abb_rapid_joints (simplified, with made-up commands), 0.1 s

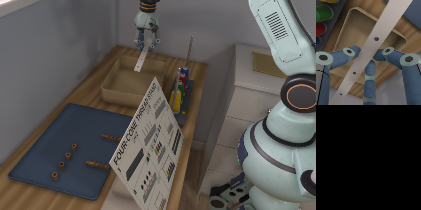R joints 19 31 76 3 67 -26, 543 -187 300, 0 1 -100, 100 10 0, 18, tips 0 -22 147, 12 9 144, -9 9 145. Torso joints 305. Base. Camera 291 730 751, 14 -78 -61, -96 -25 10
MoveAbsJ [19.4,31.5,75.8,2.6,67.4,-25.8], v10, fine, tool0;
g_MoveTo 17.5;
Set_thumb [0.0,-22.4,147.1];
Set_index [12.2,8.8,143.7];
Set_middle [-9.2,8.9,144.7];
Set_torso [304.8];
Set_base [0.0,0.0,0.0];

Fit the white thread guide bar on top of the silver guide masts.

MoveAbsJ [24.2,26.7,80.1,2.6,67.9,-30.0], v400, fine, tool0;
g_MoveTo 2.8;
Set_thumb [0.0,-12.7,143.1];
Set_index [10.2,5.0,142.0];
Set_middle [-6.1,0.0,141.7];
Set_base [-0.1,0.2,0.0];
